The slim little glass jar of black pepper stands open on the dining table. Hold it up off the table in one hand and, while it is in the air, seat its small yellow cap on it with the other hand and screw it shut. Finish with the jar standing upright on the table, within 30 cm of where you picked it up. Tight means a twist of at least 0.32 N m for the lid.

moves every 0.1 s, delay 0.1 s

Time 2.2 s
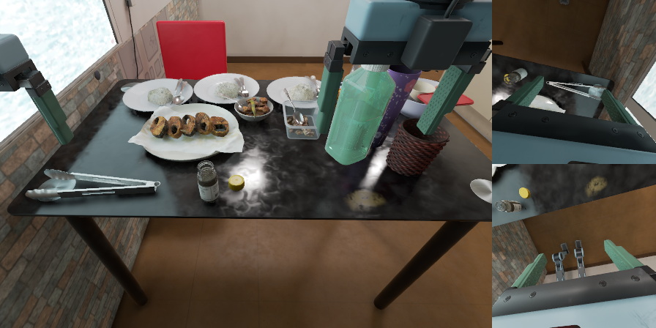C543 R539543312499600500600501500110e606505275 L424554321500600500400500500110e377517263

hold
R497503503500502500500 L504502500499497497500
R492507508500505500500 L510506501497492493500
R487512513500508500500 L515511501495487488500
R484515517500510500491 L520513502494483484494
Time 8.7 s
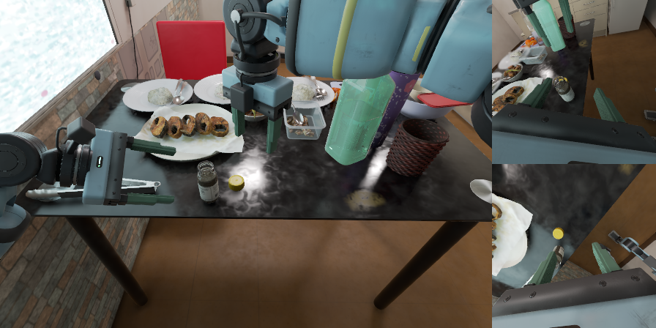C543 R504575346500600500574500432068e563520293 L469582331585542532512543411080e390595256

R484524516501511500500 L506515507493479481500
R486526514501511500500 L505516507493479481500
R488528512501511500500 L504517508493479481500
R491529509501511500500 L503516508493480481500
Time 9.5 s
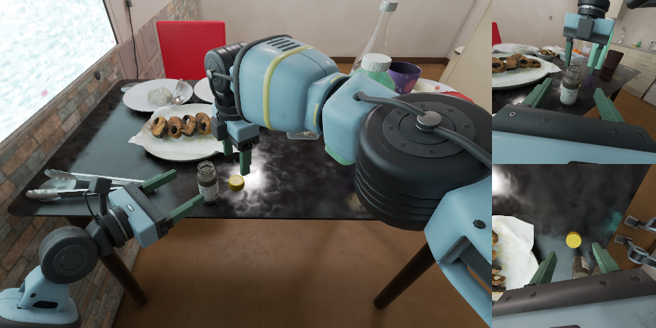C542 R495598355500600500551500414068e540538292 L473596337567510574574502433080e410619231

R500506500500500500500 L501506502
R500502500
L500501500
hold
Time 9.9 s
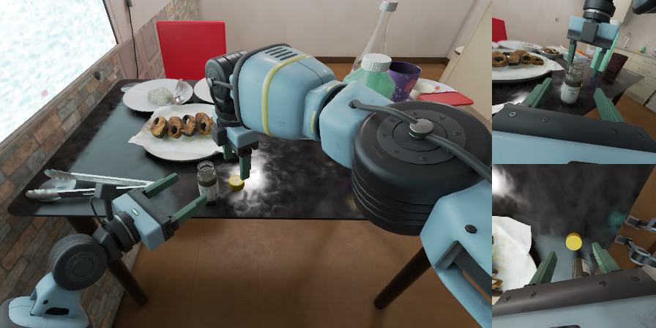C543 R495600355500600500551500414068e540540292 L473598338565509576576500435080e415621228

L500500500
hold
R500501500 L501500501
R500505500 L503504504
R500510500 L507509509
R499516500 L512511514
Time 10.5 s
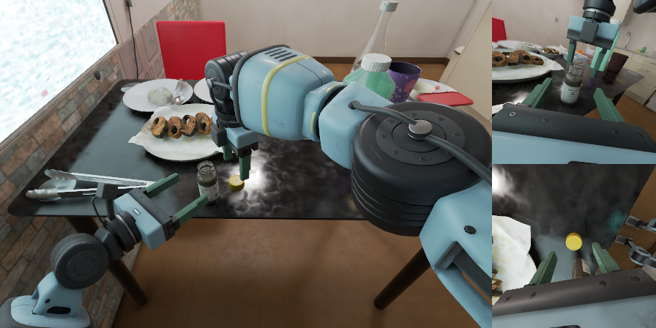C542 R495601355500600500551500414068e540541292 L474599339565509576576500435080e415622229

R499519499500500500492 L515511518500500500491
R499519499 L516508520
R500517500500500500493 L517504519500500500489
R500514500 L514502515
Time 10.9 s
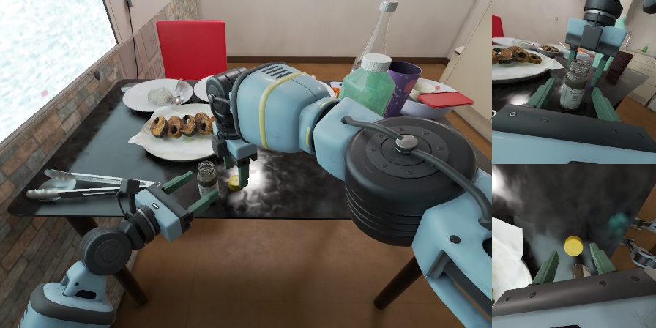C543 R495609355500600500551500414060e539545292 L480603346565508576576500435071e420622235

R500509500 L510501511
R500506500 L506501507
R500503500 L503500504
hold
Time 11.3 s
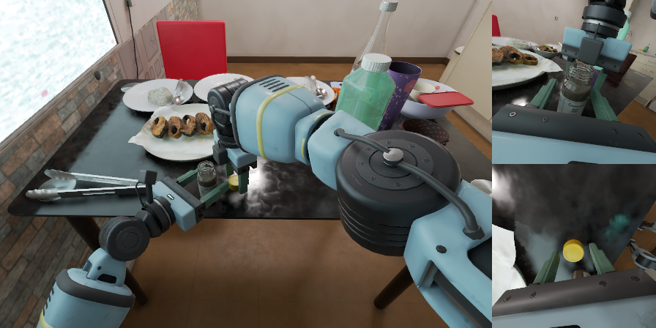C543 R495613355500600500551500414057e538548291 L484604351565509576576500435065e425621240

R500500500
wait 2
R500500500500500500460 L500500500500500500460
R500500500500500500460 L500500500500500500460
R500500500500500500460 L500500500500500500460
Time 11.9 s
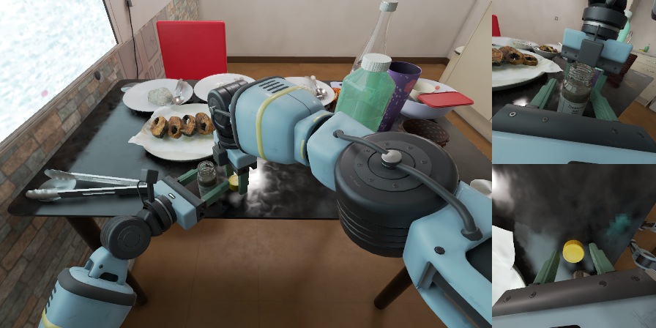C543 R495614355500600500551500414051e538548291 L484604352565509576576500435051e425621240

R500500500500500500460 L500500500500500500460
R500500500500500500490 L500500500500500500490
R500500500500500500490 L500500500500500500490
R501493500500500500490 L500500500500500500490
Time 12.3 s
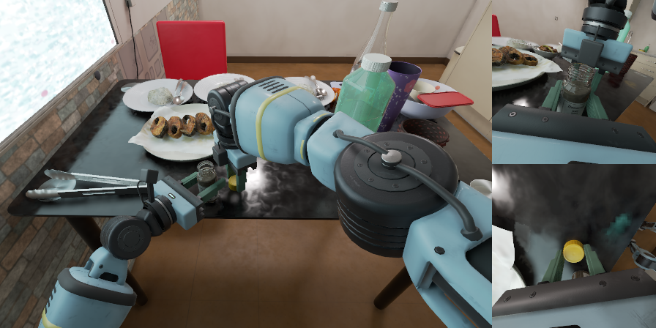C543 R495614355500600500551500414038e538548291 L484604352565509576576500435041e425621240

R504482499500499500500
R506473499500494500500
R506471498500487500500
R505471498499483500500
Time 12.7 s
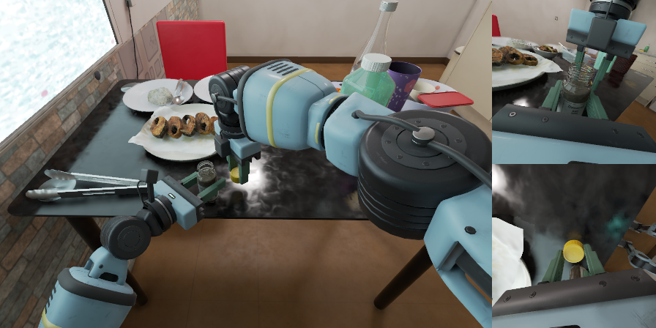C543 R497604355500600501560501420038e544541293 L484604352565509576576500435041e425621240

R505471498499482500500
R505471498500482500500
R505471498500481500500
R504472498499481500500 L500496500
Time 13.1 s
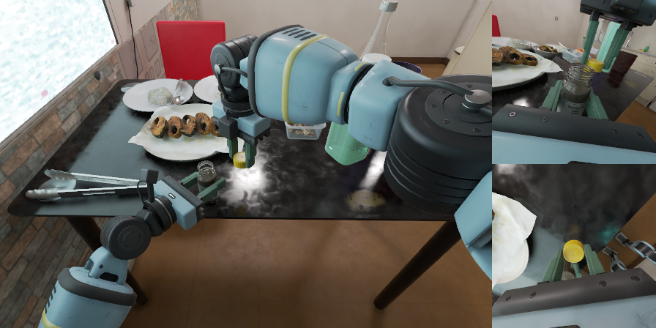C543 R499592354500600501577501436038e548535294 L484604352565509576576500435041e425621240

R502472497499482500500 L501487500
R500471496500482500500 L505478499
R500471495500482500500 L511472498500499500500
R498471495500482500500 L519473496
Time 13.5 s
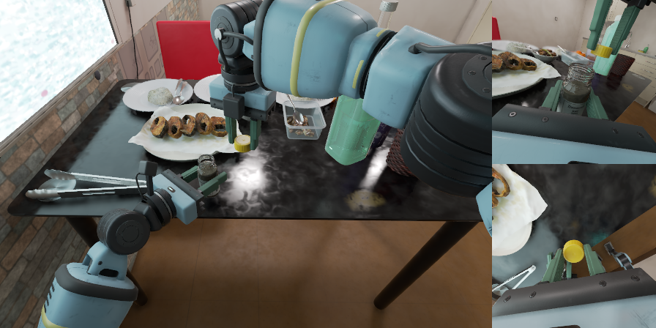C543 R500578352500600500593501464038e550527293 L487596351564509576576500435041e429621242

R496472494500481500500 L525479495500498500500e540503501
R495474490499481499500 L528485495e546503497
R497478486499482499500 L528489495500499500500e545500495
R499488484500486500500 L523493496501499500500e536499494
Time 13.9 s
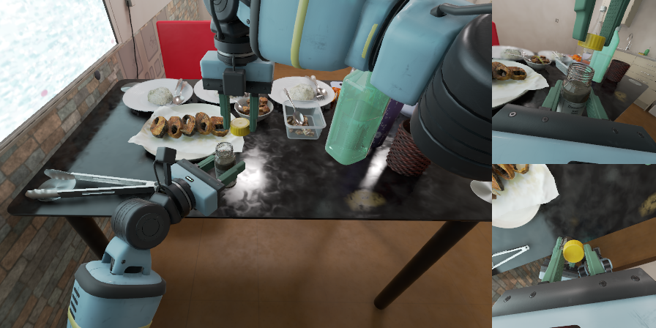C543 R498568349500600500599500488038e550522292 L497589349563509577577500437041e442622242

R503503484500492500500 L516496497e522499496
R503512488 L509497498e510499498
R501511494 Le503499500
R500506498
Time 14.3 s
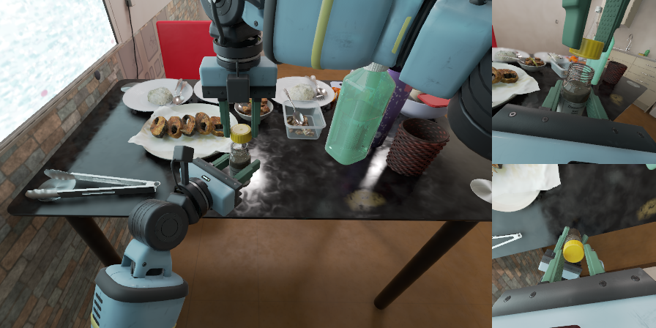C543 R499569343500600500600500499038e557520292 L503587348562508578578500437041e453621241

hold
L500500500
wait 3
R500500499
R499501498
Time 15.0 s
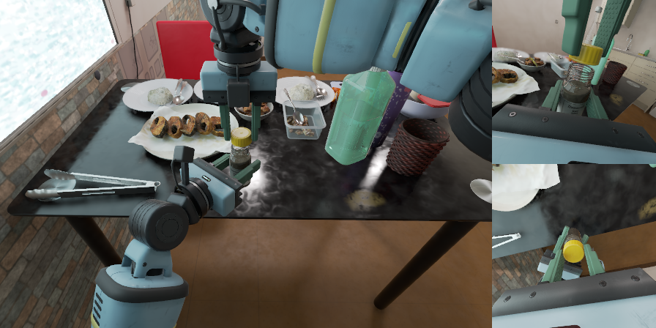C543 R499570343500600500600500499038e558521293 L503587348562508578578500437041e453621241

R498501498
R498502498
R499503499
R500504500
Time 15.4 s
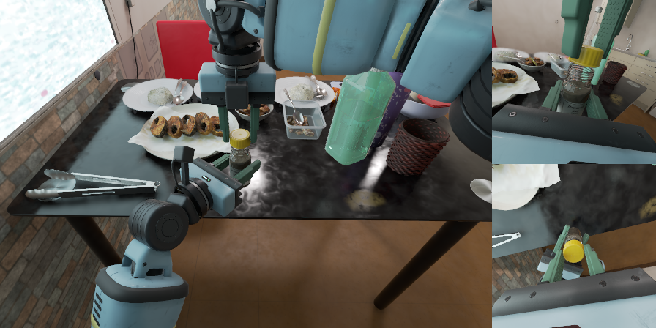C543 R498570342500600500600500499038e558521293 L503587348562508578578500437041e453621241

R500505500
R500505500
R500505500
R500505500
